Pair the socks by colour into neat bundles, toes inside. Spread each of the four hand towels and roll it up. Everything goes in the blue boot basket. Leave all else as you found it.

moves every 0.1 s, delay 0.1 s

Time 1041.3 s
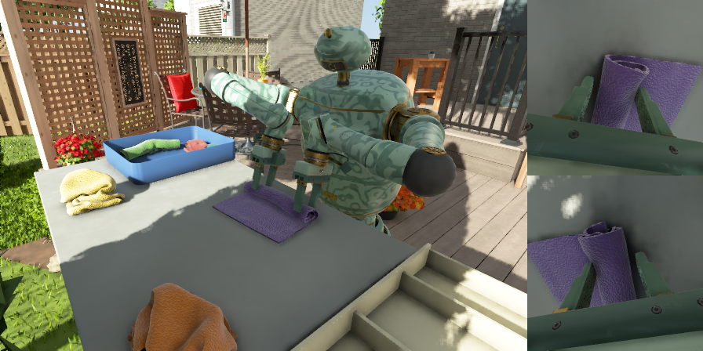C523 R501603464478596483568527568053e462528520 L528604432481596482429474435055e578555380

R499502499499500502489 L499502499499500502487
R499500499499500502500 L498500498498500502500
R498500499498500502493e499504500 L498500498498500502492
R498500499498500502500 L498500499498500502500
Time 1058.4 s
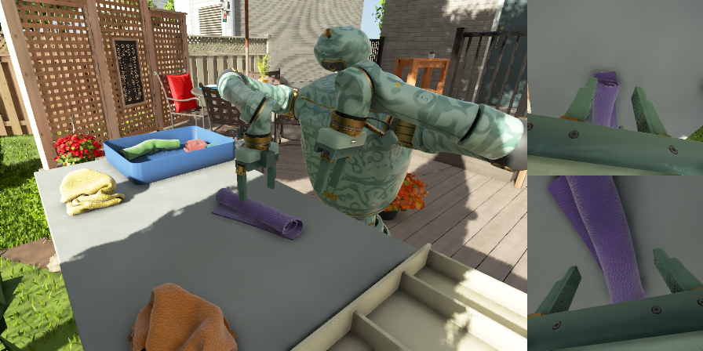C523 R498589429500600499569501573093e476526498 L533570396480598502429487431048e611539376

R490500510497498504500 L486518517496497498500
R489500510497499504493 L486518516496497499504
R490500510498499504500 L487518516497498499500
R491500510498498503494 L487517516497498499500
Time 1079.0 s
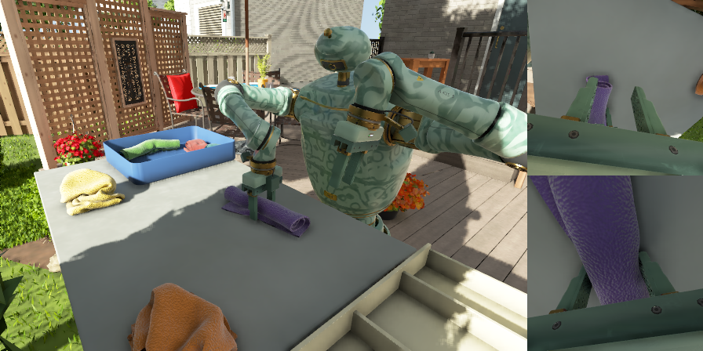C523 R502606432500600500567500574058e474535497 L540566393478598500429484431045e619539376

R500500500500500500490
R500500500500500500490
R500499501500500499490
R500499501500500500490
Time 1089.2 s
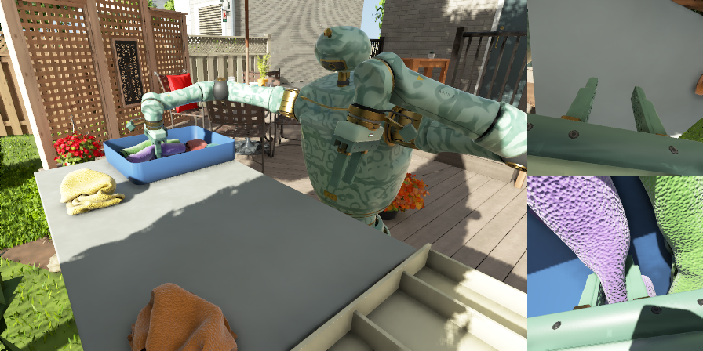C523 R393604541490599513439483577022e458541574 L540566394478598500429484431045e619539376

R495499507500500501511
R498499504500500501500
R500499501500500500512
R501499499
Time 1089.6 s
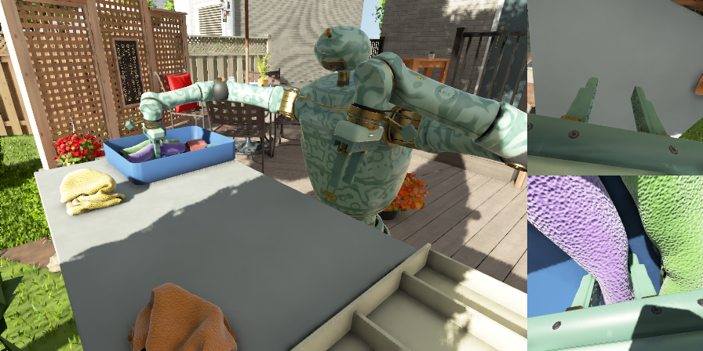C523 R392604543489598514439483577045e458541574 L540566394478598500429484431045e619539376

R501499499500500500513
R501499499
R502498499
R502490497
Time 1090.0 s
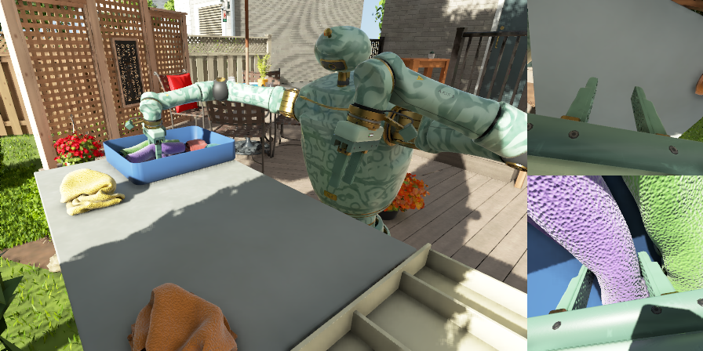C523 R392604543490598514439483577058e458541574 L540566394478598500429484431045e619539376

R503481496
R503476496
R502476497500500500504
R502477496
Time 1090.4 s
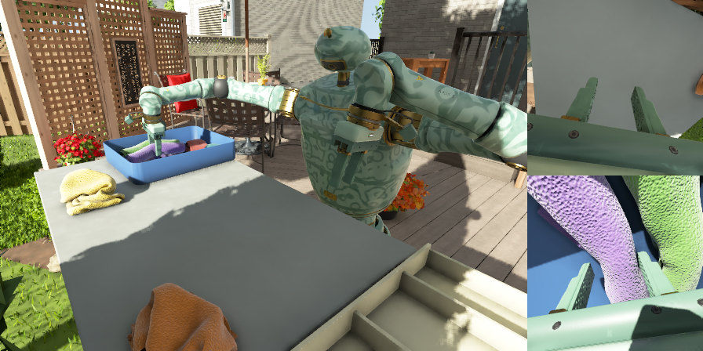C523 R393596541489598514439483577061e459537574 L540566394478598500429484431045e619538376

R502477495
R501476490500501500500
R499475485500502500500
R497474483501502500500
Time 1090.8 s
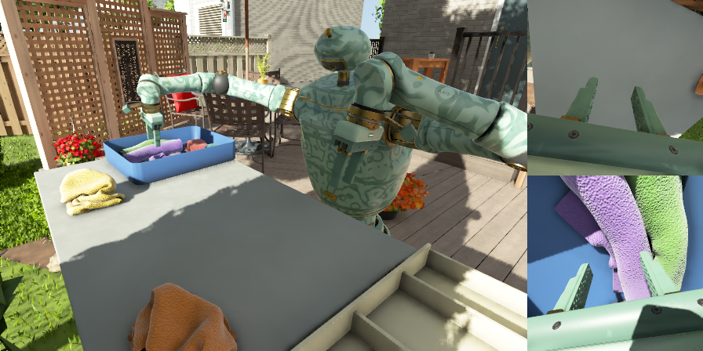C523 R393585538489599514439483578062e459532570 L540566394478598500429484431045e619539376

R497474482500502500500
R498474482500502500500
R498474483500502500500
R497474483500502501500
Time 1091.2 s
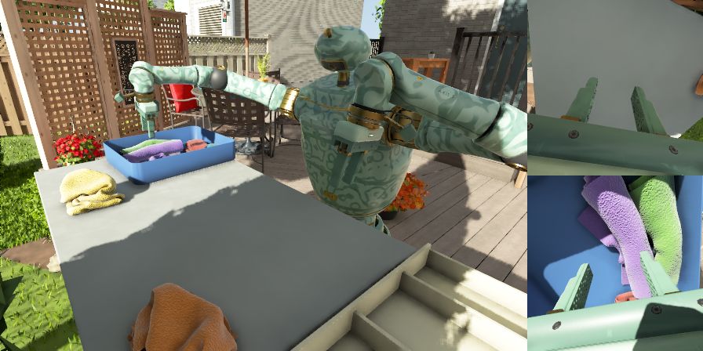C523 R392574530490598514442483580062e458527560 L540566394478598500429484431045e619538376

R498476484500502501500
R499485490500502500500
hold
R500500501
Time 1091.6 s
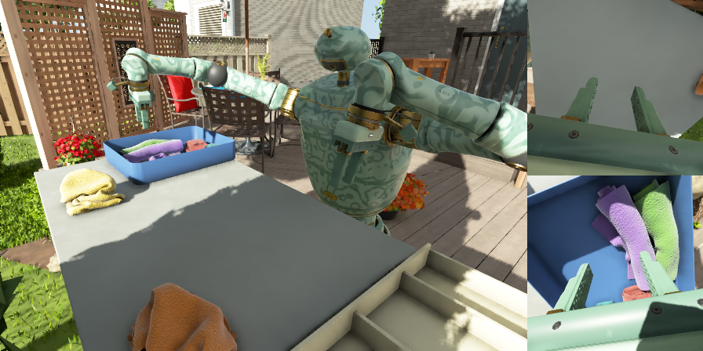C523 R391566524490598514444483581062e458524552 L540566393478598500429484431045e619538376

hold
R501501500500499500484
R499512499498498500500
R498524498496497501476
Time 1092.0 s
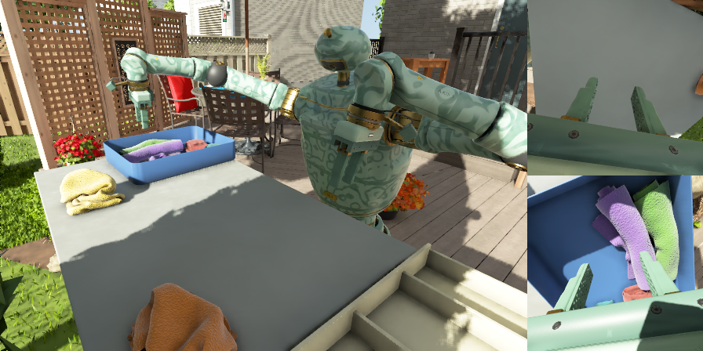C523 R391567524490599514443483581046e458525553 L540566394478598500429484431045e619538376

R497529498495497501500
R497529498495496501485
R497529497495496501500
R497529497495496501484
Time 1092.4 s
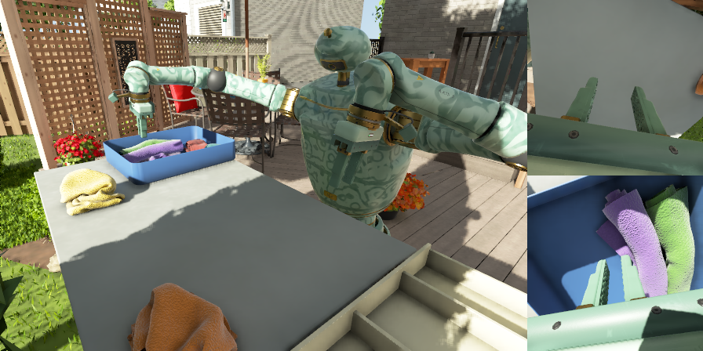C523 R390580523489599507439488579016e456532559 L540566394478598500429484431045e619539376

R498529498495496501500
R498528498495497501500
R499523499
R499519500499499500500
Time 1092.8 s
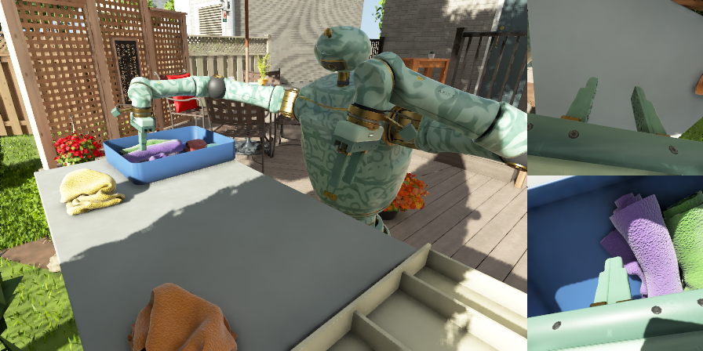C523 R388593521487599499436492576000e455539562 L540566394478598500429484431045e619539376

R499517500
R500517500
R500517500
R500515500
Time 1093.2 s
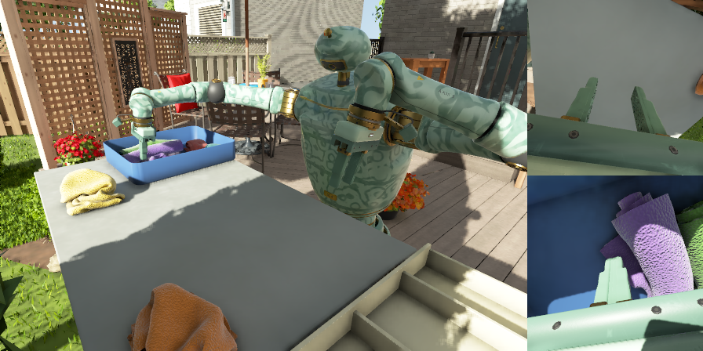C523 R388601521488599499435493576000e455543562 L540566394478598500429484431045e619539376

R500509500
R500503501
hold
hold
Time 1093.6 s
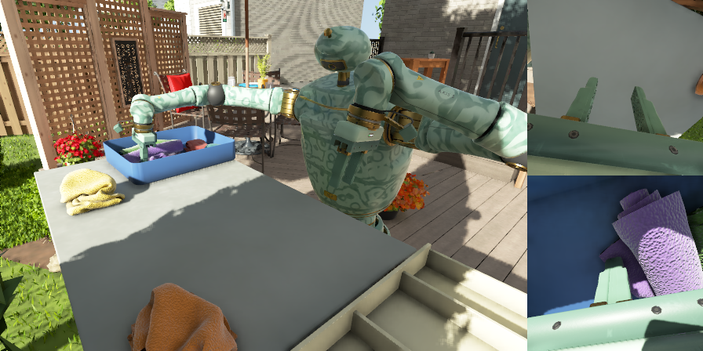C523 R388604521488599499435493576000e455544562 L540566394478598500429484431045e619538376

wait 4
R501500500
R501501500
R500500501
R498500503
R496500505
R495500506
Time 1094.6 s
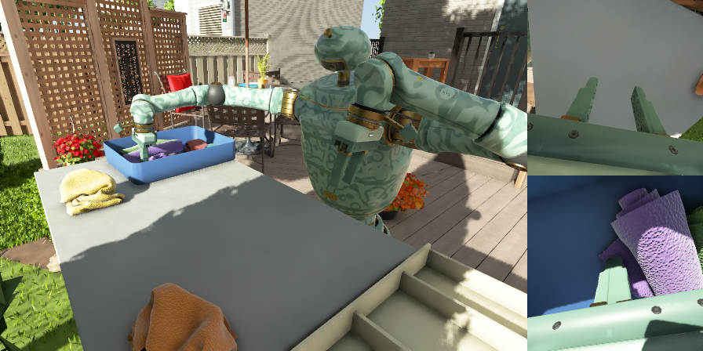C523 R387605522488599499435493576000e455544562 L540566394478598500429484431045e619539376

R495500507
R495500507
R495500506
R495500506
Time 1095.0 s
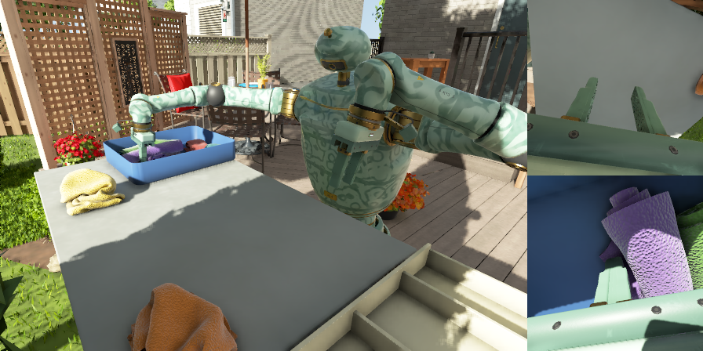C523 R385605525488599499435493576000e455545561 L540566394478598500429484431045e619539376

R495500507
R495500507
R495500506
R495500506
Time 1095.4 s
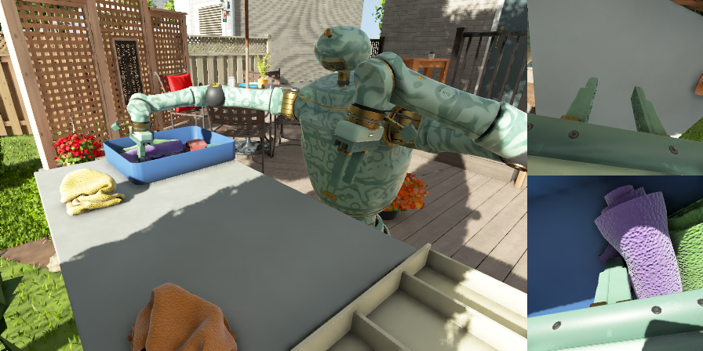C523 R383605527488599499435493576000e454545560 L540566394478598500429484431045e619539376

R495500506
R497500504
hold
hold
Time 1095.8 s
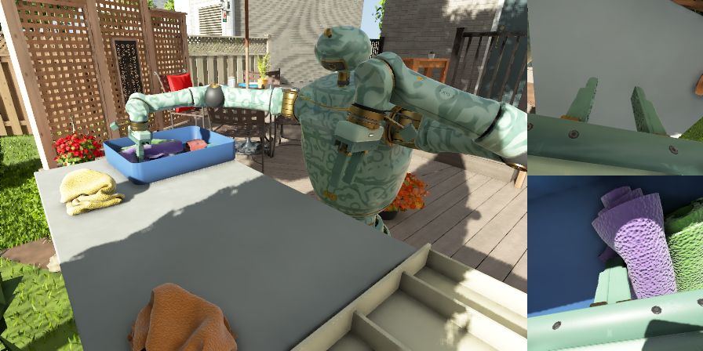C523 R381605529488599499435493576000e454546558 L540566394478598500429484431045e619539376

R501492500500500500510
R502484499499501500508
R502481499
R502480499500500501510
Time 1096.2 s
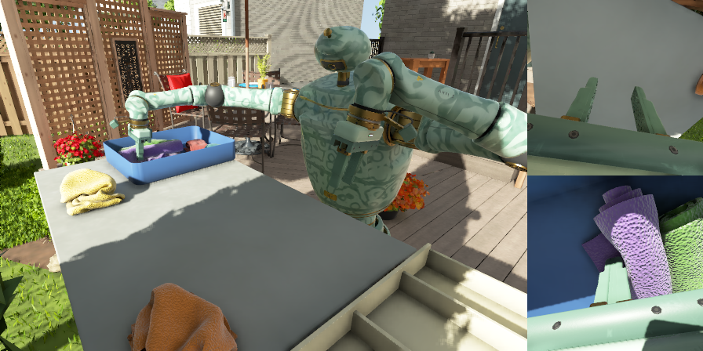C523 R381600529488599498436494577000e454543559 L540566394478598500429484431045e619539376

R503481498
R503480498500500500510
R504477496499502499500
R506475494498503499510
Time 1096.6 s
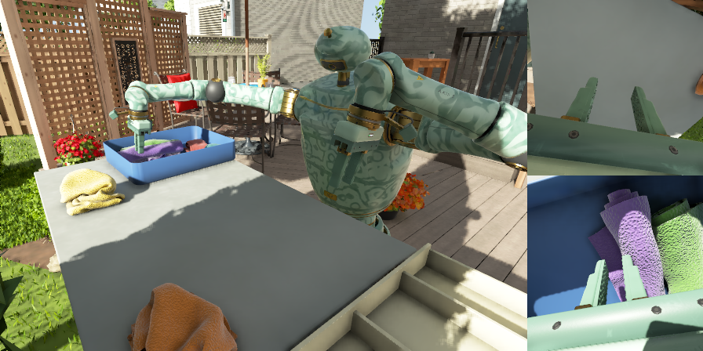C523 R382592528487599498436493577020e455539560 L540566394478598500429484431045e619539376

R507473493497503500500
R507472493497503500510
R507473493497503499500
R507474493498503499510
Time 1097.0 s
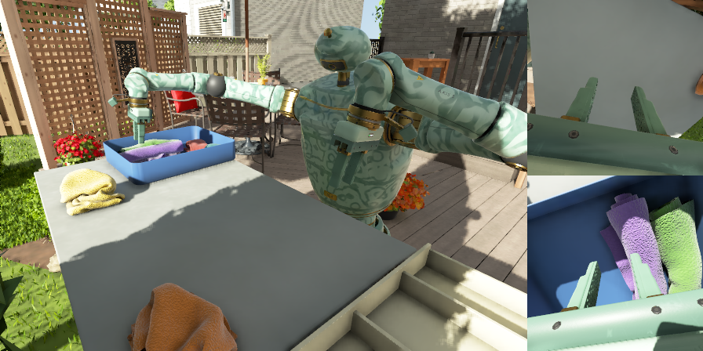C523 R385580525487599495440497580040e456533561 L540566394478598500429484431045e619538376

R507473493498503499500
R507474494498503500500
R505484496498502500500
hold
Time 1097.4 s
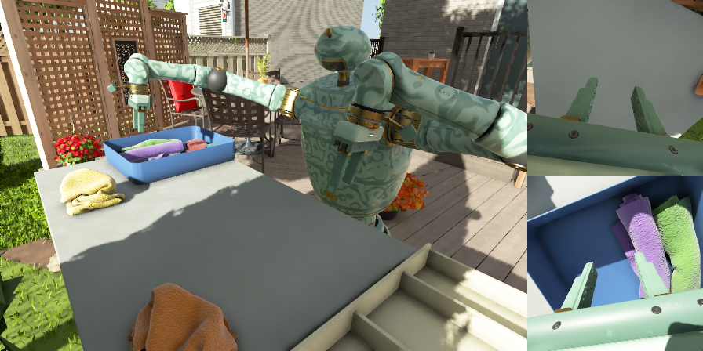C523 R388569522488599492444499583050e457529560 L540566394478598500429484431045e619538376

hold
hold
R503497486498500504503
R506495471495501508506
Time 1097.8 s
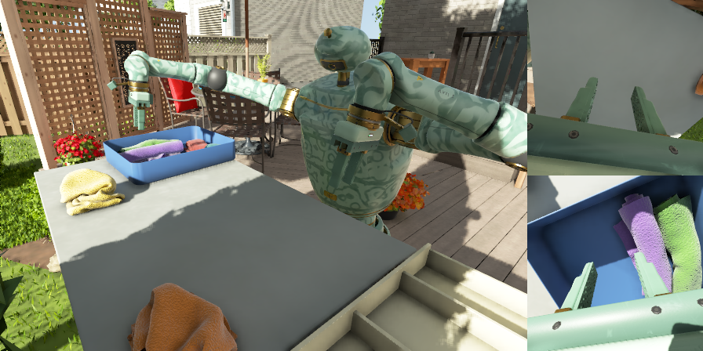C523 R388569521487599491444500583050e457529561 L540566394478598500429484431045e619539376

R508494466494501510500
R508494467494501509503
R508494466494501509500
R507494466493500510503
